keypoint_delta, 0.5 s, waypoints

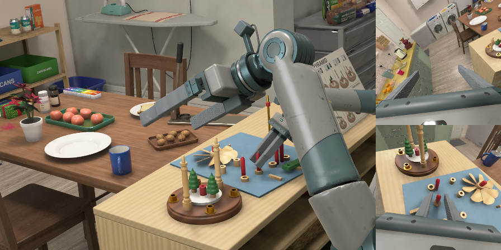R 152 823 1848, -68 71 -19, -27 0 96, 37. L -59 385 1077, -76 52 40, 61 36 70, 128. Base. Camera 876, -3 35 94, 100 9 0

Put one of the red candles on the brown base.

R500500500490500536510500464 L500500499499500501499501501 B500500501
